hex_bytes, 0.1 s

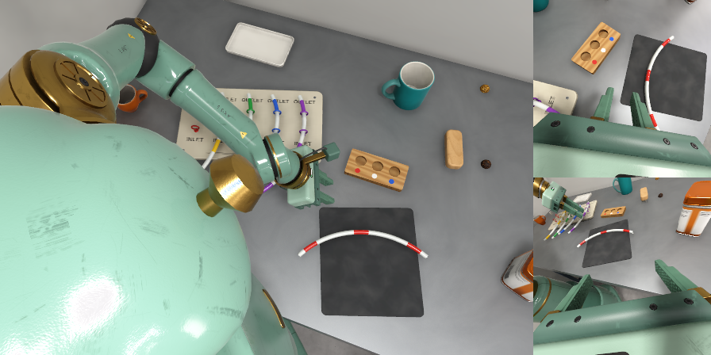R 279 835 -36, -11 55 83, 99 9 7, 110. L 91 879 334, 55 83 2, 0 2 -100, 30. Base. Camera 1823, -4 92 38, 100 4 0

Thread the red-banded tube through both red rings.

8008008008008008000008AD87E8A17A47FC878B98800800800
